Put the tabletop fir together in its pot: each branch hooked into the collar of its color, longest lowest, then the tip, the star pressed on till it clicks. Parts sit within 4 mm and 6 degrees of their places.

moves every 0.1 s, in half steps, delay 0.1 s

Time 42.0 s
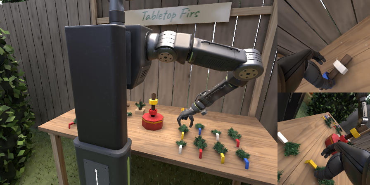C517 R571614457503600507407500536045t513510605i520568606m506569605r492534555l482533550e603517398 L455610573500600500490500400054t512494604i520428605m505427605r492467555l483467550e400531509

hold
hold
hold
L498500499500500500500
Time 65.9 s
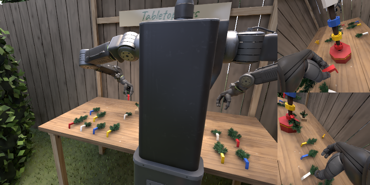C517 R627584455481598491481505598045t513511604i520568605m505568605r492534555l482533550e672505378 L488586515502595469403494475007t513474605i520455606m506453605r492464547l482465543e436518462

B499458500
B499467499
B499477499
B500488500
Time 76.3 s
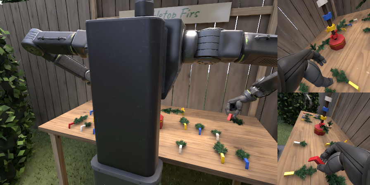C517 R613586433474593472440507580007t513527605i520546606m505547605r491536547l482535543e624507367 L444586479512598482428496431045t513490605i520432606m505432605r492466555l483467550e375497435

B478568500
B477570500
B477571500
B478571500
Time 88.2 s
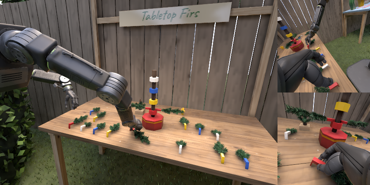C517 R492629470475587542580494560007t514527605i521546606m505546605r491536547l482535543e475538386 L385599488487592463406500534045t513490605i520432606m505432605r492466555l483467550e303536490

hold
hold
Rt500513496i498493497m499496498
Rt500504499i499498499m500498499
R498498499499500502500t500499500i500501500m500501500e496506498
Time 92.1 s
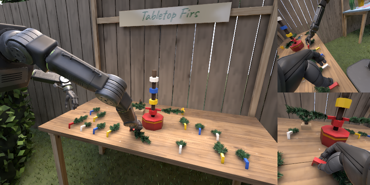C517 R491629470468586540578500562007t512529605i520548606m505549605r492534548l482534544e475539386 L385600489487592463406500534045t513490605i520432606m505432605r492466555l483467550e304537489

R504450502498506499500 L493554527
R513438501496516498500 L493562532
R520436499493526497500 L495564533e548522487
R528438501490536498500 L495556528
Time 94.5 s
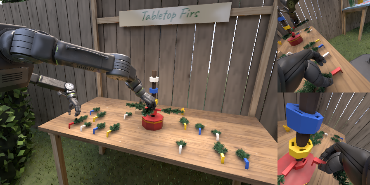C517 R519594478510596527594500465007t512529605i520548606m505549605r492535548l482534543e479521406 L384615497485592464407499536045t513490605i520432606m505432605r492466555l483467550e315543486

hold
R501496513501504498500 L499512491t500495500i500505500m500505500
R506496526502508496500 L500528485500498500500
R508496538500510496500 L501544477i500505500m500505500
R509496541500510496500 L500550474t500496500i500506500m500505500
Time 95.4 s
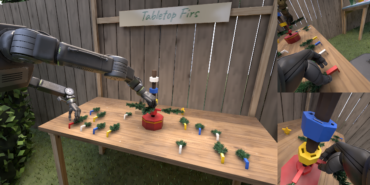C517 R522595485514595526591497459007t512529605i520548606m505549605r492535548l482534543e475524415 L384626492486592463406499535027t513482605i520443606m505442605r492466555l483467550e318549481

R496526498t504517494i498490496m500493497r499501499l500501499 L496518490t500495500i500506500m500505500
R498530499e485514520 L496510494t500495500i500506500m500506500
R496534498e485516522 Lt500495500i500506500m500506500
R498536499 Lt500494500i500507500m500506500
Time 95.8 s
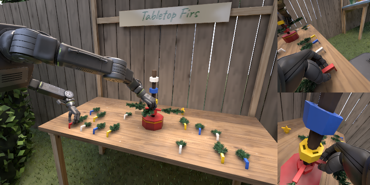C517 R522600485515595526591497459007t512529605i520548606m506549605r491535547l482535543e473526417 L384629491486592463406499535014t513476605i520450606m505448606r492466555l483467550e319550480

R496526498 Lt500494500i500507500m500506500
Lt500499499i500502499m500506499
R496504498 Lt500494498i499505498m500502498
Lt501487496i498506497m500503497r500500499l500500499
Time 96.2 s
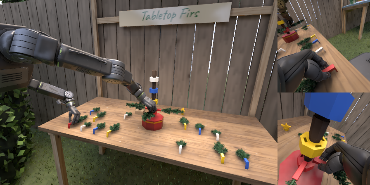C517 R522603485515595527591497459007t512529605i520548606m506549605r491536547l482535543e472528419 L383629491486592463406499535009t513476605i520454606m505454606r492466555l483467550e319550480

Lt501481494i498508497m500505497r500500497l500500498
Lt502481494i498509497m500506497
Rt503513496i498493497m499495498 Ll500500498
Rt501504499i499498499m500498499 L498494499t502483494m499508496r500500498l501500498
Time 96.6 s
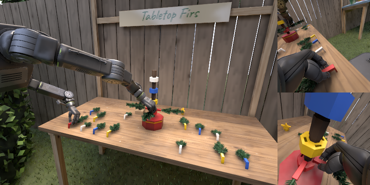C517 R522604485515595527591497459007t512529605i520548606m506549605r491536547l482535543e472528419 L383629491486592463406499535007t512473605i521454606m506452605r492466553l482467548e319550480

Rt500499500i500501500m500501500 L498486499r500500498
Rt500498500i500501500m500501500 L497468501
R498500499t500498500i500502500m500502500 L494448504r500500498l500500498
Rt500498500i500502500m500502500 L485430515498502499500e462464530
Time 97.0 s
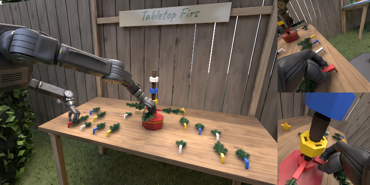C517 R522604485515595526591497459011t512527605i520550606m505551606r491536547l482535543e472528419 L384627491486592463406499535007t512473605i521454606m505452605r492466551l483467547e316548482

R497494497t500495500i500507500m500505500r500500501l500500501 L476418527499504497500e461458532
R497482492t501491500i500511500m500510500r501498503 L466414540497506497500t503484494i497510496r499499498l500500498e466454531
R493468486t501486500i500515500m500514500r500499505l500499503 L459414548497508497500
R488450476500496500500t501488500i500513500m500512500r500499503l501498505 L454418555494510498500
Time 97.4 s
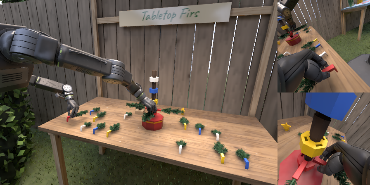C517 R522603485515595526591497459025t512521605i520558606m505558606r492534549l481535543e473527418 L380615496486592463407500537007t512473605i520454606m505453605r492466549l482467544e309542487

R482436465502492501500i500508499r500500502 L451422556494510498500
R472436458501482503500r500500502l500500502 L450424559494510498500
R461442458501470503500l500500501 L447428560497510497500e492450525
R443452464499460502500r500500502l500500501 L444430563499508497500t503483495m500507497r500499499l500499500e493440527
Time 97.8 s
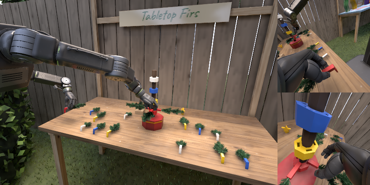C517 R519594480513595528593497464044t513511605i520568605m506568606r492534552l482533548e479521406 L373603505485591462409503541007t513473604i520454606m505453605r491466548l482467544e306536490

R428458470499454502500r500500502 L442434567503506497500e496434531
R411458479499452502500l500500501 L441438571506504496500e491438522
R401456483500450504500r500500502l500500501 L441444571510502496500
R395450483500450504500 L441450571518496494500
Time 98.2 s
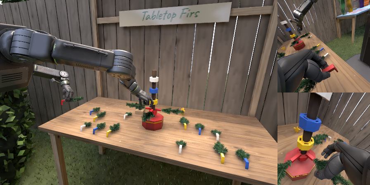C517 R508588476506595530599498487045t513510605i520568605m506568606r492534554l482533549e483516395 L364593515486592464410504544007t513473605i520454606m506453606r492465547l482466543e304526494

R394444480500450504500 L442458569522492494500i498509496r500499499l500499499
R399436472499450502500l501500501 L447468560527488492500
R409432465499452502500 L455480553529486492500
R427438462499456502500 L465488538526486494500
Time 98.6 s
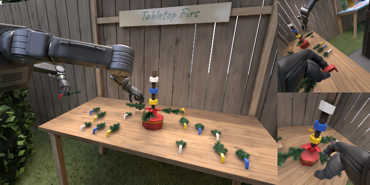C517 R492579473497595530599499513045t513510605i520568605m506568606r492534556l482533550e484511385 L356587526491596474409502541007t513473605i520454606m506453606r492464547l482465543e296522494

R446446463500464504500 L476494527522488494500
R466464471 L485496515515492495500
hold
R492492493499494502500
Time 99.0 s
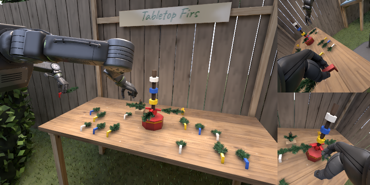C517 R484571468491595529595500531045t513510605i520568605m506568606r492534556l482533550e484508377 L352586531495599484407501535007t513473605i520454606m506453606r492464547l482465542e291521494

hold
hold
hold
hold
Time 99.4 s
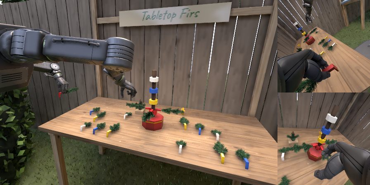C517 R483571467490595528595501532045t513510605i520568605m506568606r492534556l482533550e484508376 L352586532495599485406501535007t513473605i520454606m506453606r492464547l482465542e290520494

Lt504483494i498509497m499508496 B501497500
B503491500
B506485500
B509479500
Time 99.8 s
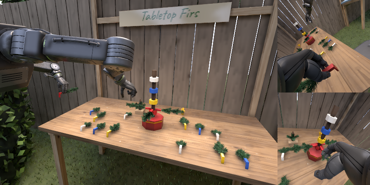C517 R485571467490595528595500532045t513510605i520568605m506568606r492534556l482533550e488508376 L354586532495599485406501535007t514473605i521454606m506453606r492464547l482465542e294521494

B511472500
B513466500
B515461500
B517456500
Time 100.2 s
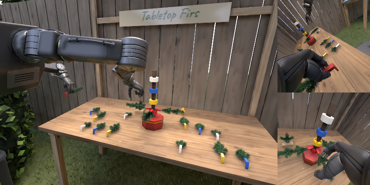C517 R499571468490595528595501532045t513510605i520568605m506568606r492534556l482533550e503508377 L368586532495599485406501535007t514473605i521453606m506453606r492464547l482465542e309521494

B519451501
B521447501
B523443500
B524440500
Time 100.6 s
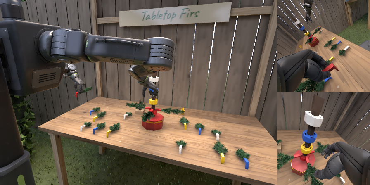C517 R522571468490595528595501532045t513510605i520568605m506568606r492534556l482533550e527508377 L391586532495599485406501535007t514473605i521453606m506453606r492464547l482465542e333521494

B525437500
B526434500
B526433500
Lt501483494 B527432501
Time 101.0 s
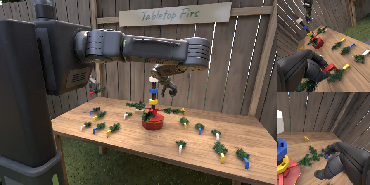C517 R552571469490595528595501532045t513510605i520568605m506568606r492534556l482533550e557508378 L420586533495599485406501535007t514473605i521453606m506453606r492464547l482465542e362520495

B527431501
B527431500
B527431500
B527433500
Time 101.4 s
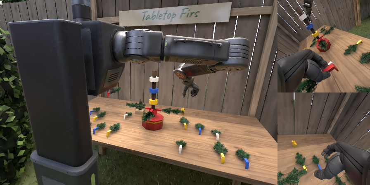C517 R583571470489595528595501533045t513510605i520568605m506568606r492534556l482533550e588508379 L452586534495599485406501535007t514473605i521454606m506453606r492464547l482465542e394520496

B526435501
B524437501
B523440500
B522444500
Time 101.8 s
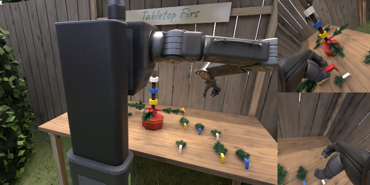C517 R613571471489595528594501533045t513510605i520568605m506568606r492534556l482533550e617508380 L482586535495599485406500535007t514473605i521454606m506453606r492464547l482465542e423520496

B521447500
B519451500
B517457500
B515463500
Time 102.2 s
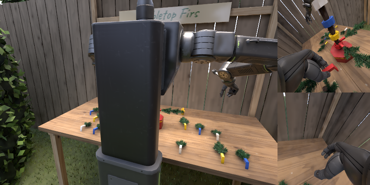C517 R637571472489595528594501533045t513510605i520568605m506568606r492534556l482533550e640508381 L506586535495599485406500535007t514473605i521454606m506453606r492464547l482465542e445520497

R494496500501500498500 B513468500
R494496500 B510473501
B508479501
B506486500
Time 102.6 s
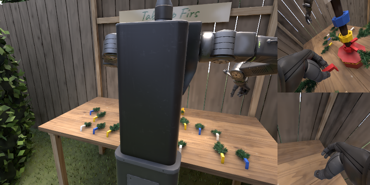C517 R651571473490595529594501533045t513510605i520568605m506568606r492534556l482533550e653508381 L519586536495599485406500534007t514473605i521454606m506453606r492464547l482465542e458520497

B503492500
hold
R494496498
hold
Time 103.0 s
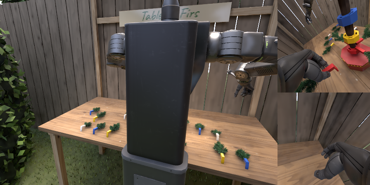C517 R654571473490595529594500533045t513510605i520568605m506568606r492534556l482533550e655508381 L522586536495599485406500534007t514473605i521454606m506453606r492464547l482465542e460520497

hold
Lt503484494m498508495
hold
hold
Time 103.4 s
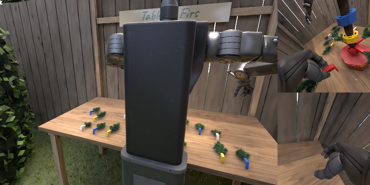C517 R654571473490595529594500533045t513510605i520568605m506568606r492534556l482533550e655508381 L522586536495599485406501534007t514473605i521454606m505453605r492464547l482465542e460520497

Lm500506497
hold
hold
R491504501500490500500 L505500487
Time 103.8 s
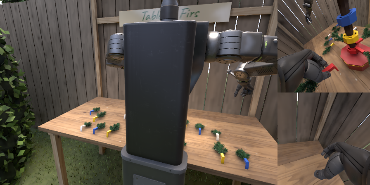C517 R653571473490595529594500533045t513510605i520568605m506568606r492534556l482533550e655508381 L522586536495599485406501534007t514473605i521454606m505453605r492464547l482465542e460520497

R481512505500480500500 L512504475
R469520507499468502500 L520506461
R459524509501458503500 L528508453
R454528512501452503500 L533510446t501483495
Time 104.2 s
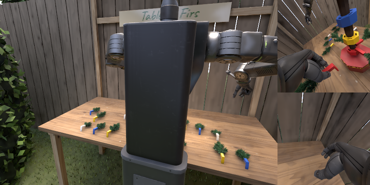C517 R650573474486595527590501543045t513510605i520568605m505568606r492534556l482533550e655508381 L524587532495599485406500534007t514473605i521454606m505453605r492464547l482465542e458521497

R451530514501448503500 L536510443
R451530514501446503500 L537510442
R451532514501446503500 L536512443
R448532516501446503500 L529518440e498504499
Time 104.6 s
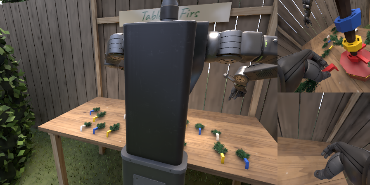C517 R643578476478595522575502566045t513510605i520568605m505568606r492534556l482533550e655510382 L530589524495599485406500534007t514473605i521454606m505453605r492464547l482465542e457522496

R448530516501448503500 L520524441
R448530516501448503500 L507528447
R446530515501448503500 L497526454
R446530515501446503500 L493520469
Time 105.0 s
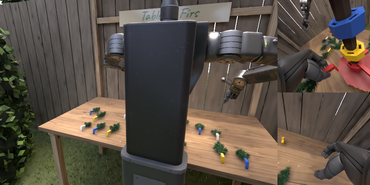C517 R634584478471595514550503587045t513510605i520568605m505568606r492534556l482533550e655512385 L533593515495599485406500534007t514473605i521454606m505453605r492464547l482465542e456523496

R446530517501446503500e500508543
R447530517501448503500e499504549 L497504492
R447530517501448503500
R447530517501448503500
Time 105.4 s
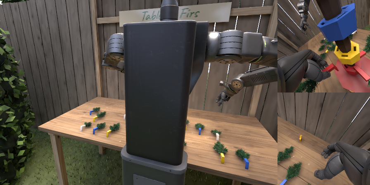C517 R626588481467594506527503596045t513510605i520568605m505568606r492534556l482533550e655513392 L533594513495599485406500534007t514473605i521454606m505453605r492464547l482465542e455523495

R446530517501448503500
R446530517502448501500
R445530518502446501500
R443530518502446501500
